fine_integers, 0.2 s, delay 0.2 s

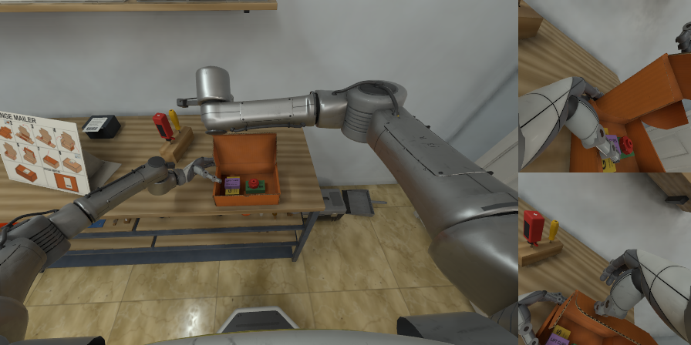R 708 92 1083, 9 0 -100, 100 -2 9, 43, tips 14 21 134, 25 81 136, 6 81 135, -11 81 131. L 673 123 888, -9 -97 -21, -98 6 17, 104, tips 9 10 133, 24 -108 136, 7 -113 135, -11 -113 131. Base. Head -3 50. Camera 135 -2 1505, 64 -3 -77, -5 -100 0
70843,9217,108310,21938,21551,939,4338,1376,2125,13400,2469,8095,13568,627,8072,13546,-1126,8116,13140,67259,12310,88826,13829,-12758,9210,10370,876,1004,13290,2444,-10822,13609,693,-11261,13549,-1098,-11345,13092,0,0,0,-514,8709

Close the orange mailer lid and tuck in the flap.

65240,9300,105919,21672,21445,1296,4366,1355,2098,13402,2472,8107,13570,629,8037,13500,-1131,8171,13136,66968,12302,87599,13823,-12757,9220,10370,862,964,13338,2465,-11247,13444,693,-11211,13544,-1095,-11269,13086,0,-5,-1,-534,8711
